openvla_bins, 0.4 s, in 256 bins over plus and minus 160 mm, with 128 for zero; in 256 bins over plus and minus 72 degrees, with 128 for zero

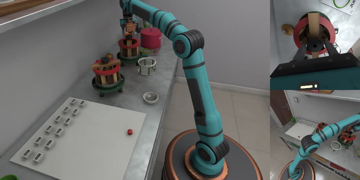R -45 -400 1245, 3 78 62, 98 -16 15, 63. Base. Camera 1499, -2 -78 -62

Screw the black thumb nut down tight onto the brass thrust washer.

128 129 129 128 128 128 90 128 128 128
